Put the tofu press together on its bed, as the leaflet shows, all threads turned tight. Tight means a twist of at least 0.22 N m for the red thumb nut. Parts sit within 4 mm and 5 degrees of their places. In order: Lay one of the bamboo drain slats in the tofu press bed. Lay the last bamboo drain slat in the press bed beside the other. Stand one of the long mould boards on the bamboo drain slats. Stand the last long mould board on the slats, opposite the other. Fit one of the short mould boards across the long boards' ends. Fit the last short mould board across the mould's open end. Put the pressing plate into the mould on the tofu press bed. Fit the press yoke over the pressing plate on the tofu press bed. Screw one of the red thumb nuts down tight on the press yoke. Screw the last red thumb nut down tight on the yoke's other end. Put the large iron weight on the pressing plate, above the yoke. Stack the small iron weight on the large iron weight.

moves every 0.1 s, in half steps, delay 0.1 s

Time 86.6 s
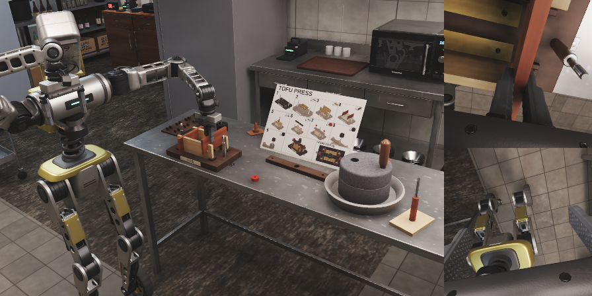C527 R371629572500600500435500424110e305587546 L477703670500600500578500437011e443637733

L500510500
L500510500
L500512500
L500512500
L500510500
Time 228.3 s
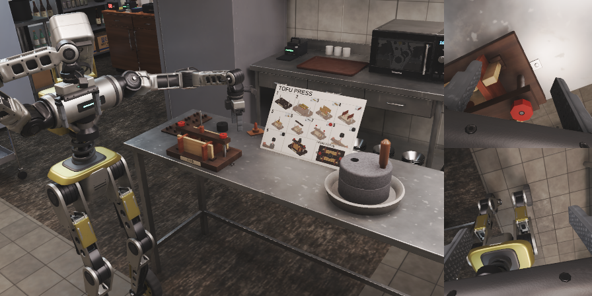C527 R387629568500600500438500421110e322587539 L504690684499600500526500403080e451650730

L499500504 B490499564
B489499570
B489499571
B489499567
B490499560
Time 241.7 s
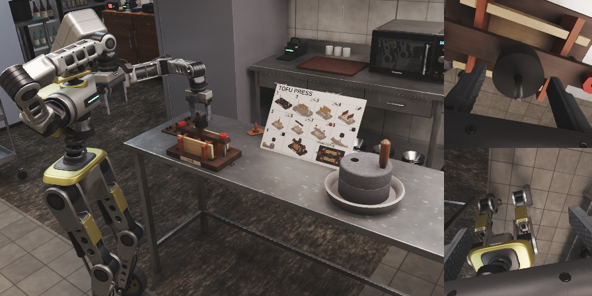C527 R405629591500600500472500404110e356588540 L468679687500600500583500445070e429637746

L495436544
L493464574
L492494596
L492512607
L492518607
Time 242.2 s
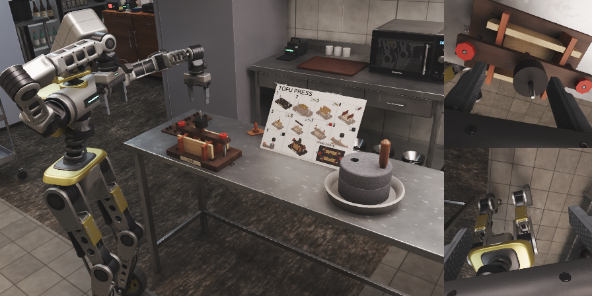C527 R405629591500600500472500404110e356588540 L466669705500600500583500445070e418636757

L492534598
L492554588
L494574570
L495586552
L497588532
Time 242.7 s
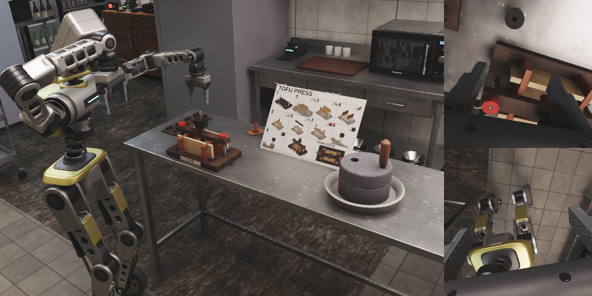C527 R405629591500600500472500404110e356588540 L465683728499600500583500445070e404638767

L498584520
L500576510
L501568506
L500560502
L500552502
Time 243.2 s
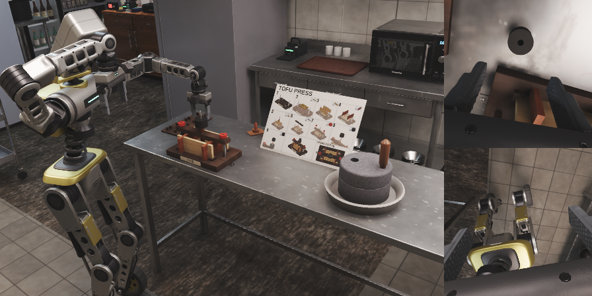C527 R405629591500600500472500404110e356588540 L464704732499600500583501445070e402640767

L500540500
L500530498
L500518500
hold
L500500500
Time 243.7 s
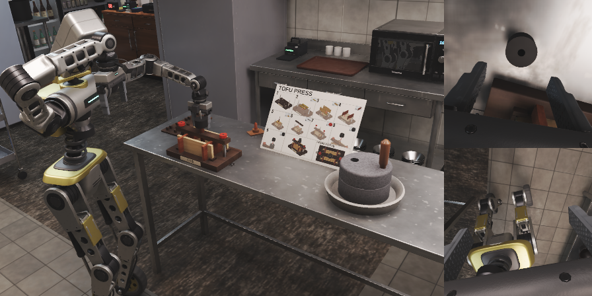C527 R405629591500600500472500404110e356588540 L464713732499600500583500445070e403641767

hold
Re501492496 L500500500e502490500
L505514507
L510530512
L510538512
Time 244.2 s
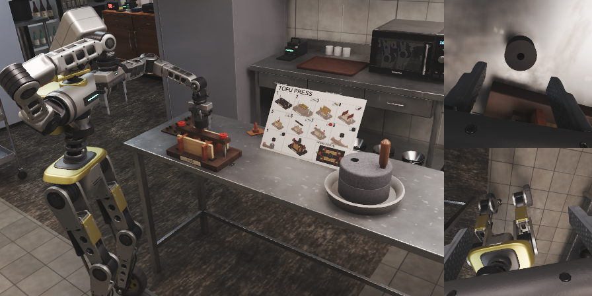C527 R405629591500600500472500404110e356587539 L465716734499600500583501445070e404641766

L508536510
L505534507
L503530505
L502526502
L500522500
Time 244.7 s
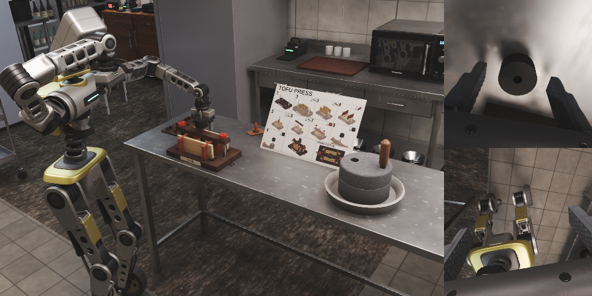C527 R405629591500600500472500404110e356587539 L467725736499600500583501445070e407643765

L500514500
hold
hold
hold
L500500500500500500460
hold
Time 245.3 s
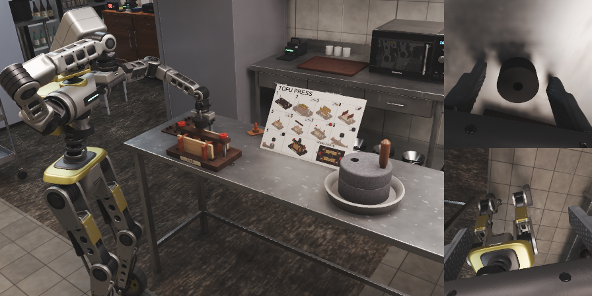C527 R405629591500600500472500404110e356587539 L467727736500600500583500445069e407644764

hold
hold
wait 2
L500490500
L500470500
L500448500
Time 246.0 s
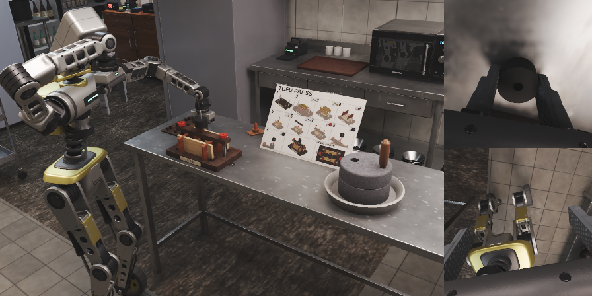C527 R405629591500600499472499404110e356587539 L467724736499600500583501445040e406643765

L500428500
L500414498
L502402498
L500396500
L500394498
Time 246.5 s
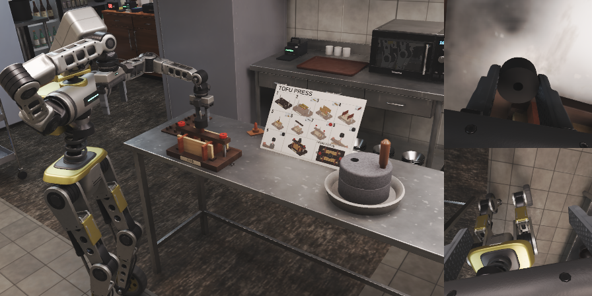C527 R405629591500600500472500404110e356587539 L467701735500600500583500445040e402638767

L500394490
L501398474
L501408455
L504422433
Re500500500 L505438417e553490470
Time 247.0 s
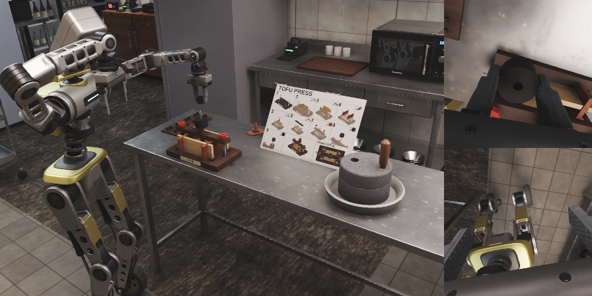C527 R405629591500600499472499404110e356587539 L467675726500600500583500445040e408637764

L503456409
L503472407
L502484411
L503492419
L503496427
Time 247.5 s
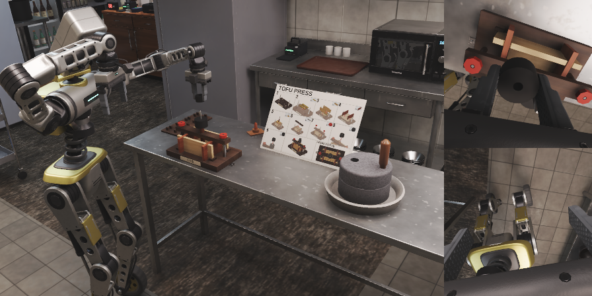C527 R405629591500600499472499404110e356587539 L467668702499600500583501445040e422635754

L503498437
L501500447
L501500455e522494474
L501500464e514484482
L501498476e508486489
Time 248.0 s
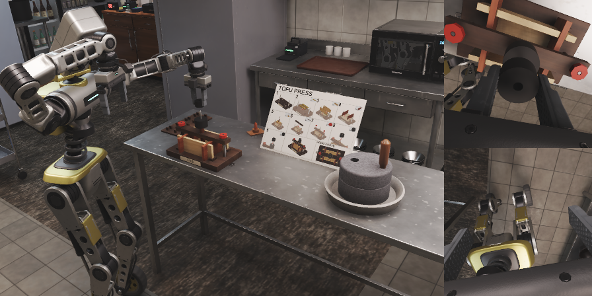C527 R405629591500600499472500404110e356587539 L468668688499600500583501445040e430634746

L500498488e503494496
hold
hold
hold
L500502502
L500508502
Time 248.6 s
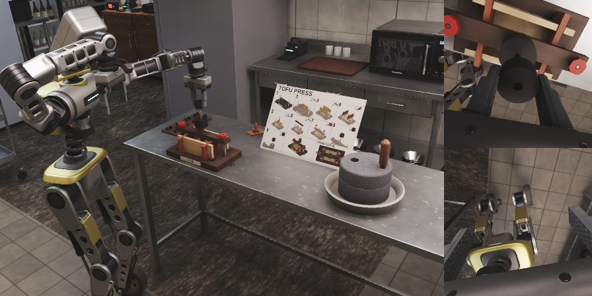C527 R405629591500600500472500404110e356587539 L468668687500600500583500445040e430633745

L498510500
L498510500
L500510500
L500510500
L500510500
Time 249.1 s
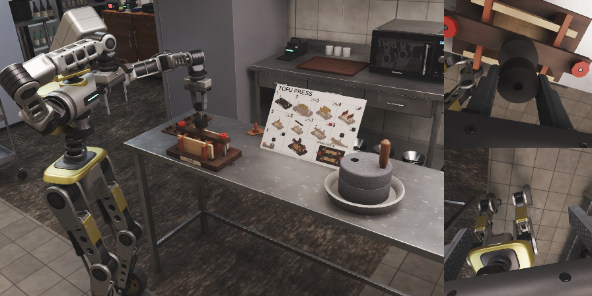C527 R405629591500600500472500404110e356587539 L468671687500600500583500445040e430634745

L500510502
L500510502
L500510500
L500510500
L500510500
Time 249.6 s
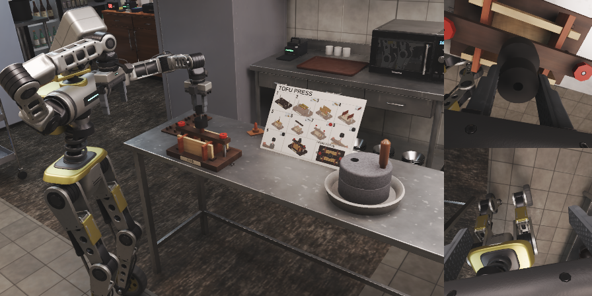C527 R405629591500600500472500404110e356587539 L468674687499600500583500445040e430635746

L498510500
L498510500
L500508500
L500508500
L500510500
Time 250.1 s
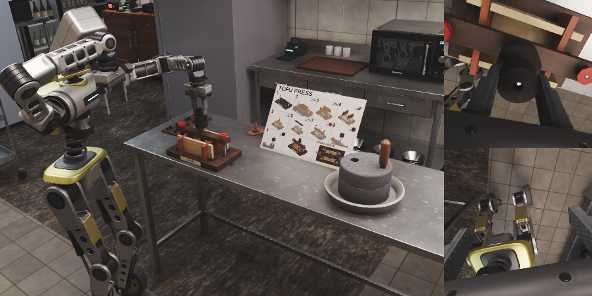C527 R405629591500600500472500404110e356587539 L468677687499600500583500445040e429637746

L500510500
L500510500
L500510500
L500510500
L500508500
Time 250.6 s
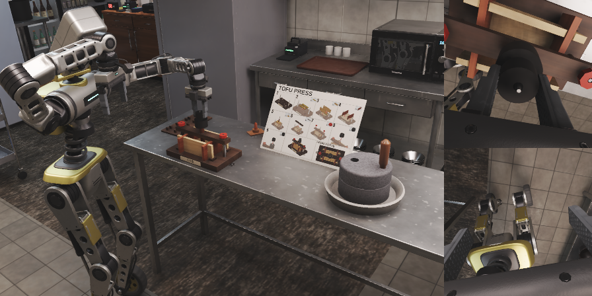C527 R405629591500600500472500404110e356587539 L468681687499600500583500445040e429638747

L500506500
L500504500
hold
hold
L500504500500500500526
hold
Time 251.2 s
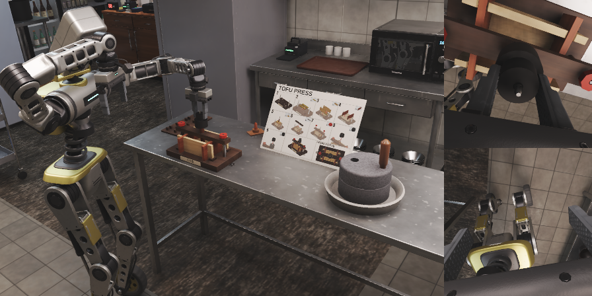C527 R405629591500600500472500404110e356587539 L468682687500600500583500445048e429638747

hold
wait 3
L500492500
L500470500
L500446500
L500430502
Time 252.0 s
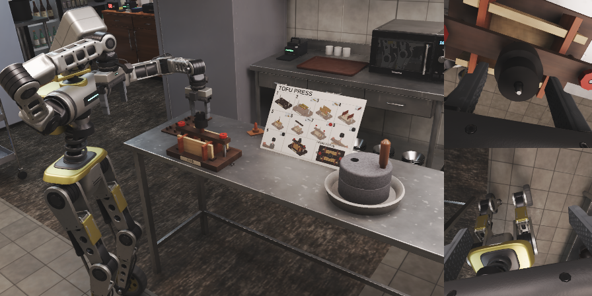C527 R405629591500600500472500404110e356587539 L468678687500600500583500445066e429636746

L493432515
L481452541
L473474562
L472488566
L473496560
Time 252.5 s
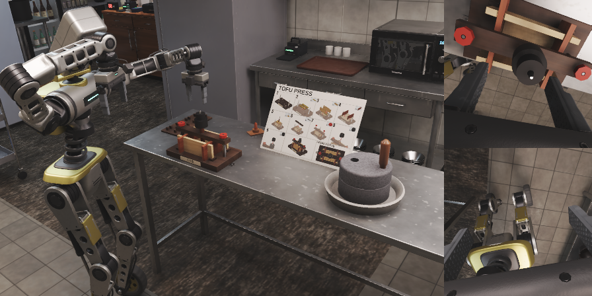C527 R405629591500600500472500404110e356587539 L463665697500600500583500445066e423633753

L477500550
L481498543
L485498534
L489500524
hold
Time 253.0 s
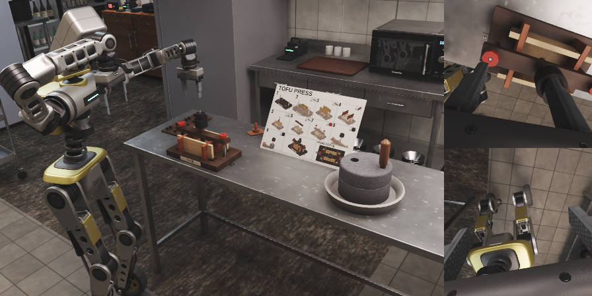C527 R405629591500600500472500404110e356587539 L458664709500600500583500445066e414634761

hold
hold
hold
hold
hold
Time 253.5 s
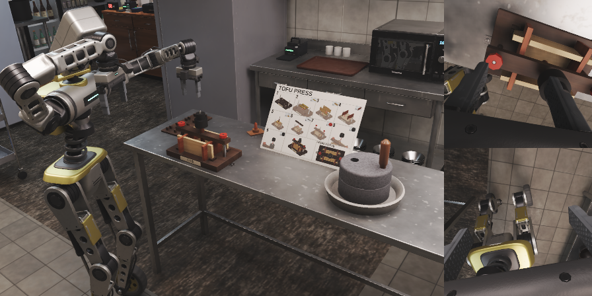C527 R405629591500600500472500404110e356587539 L458664709500600500583500445066e414634761

hold
hold
hold
hold
hold
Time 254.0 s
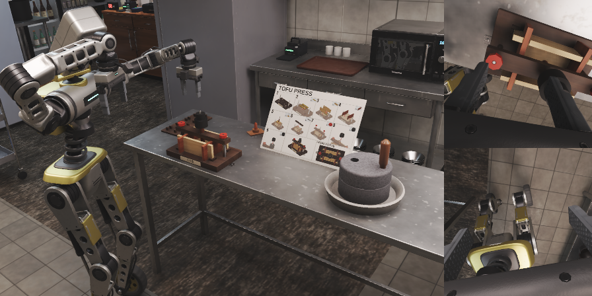C527 R405629591500600500472500404110e356587539 L458664709500600500583500445066e414634761

done
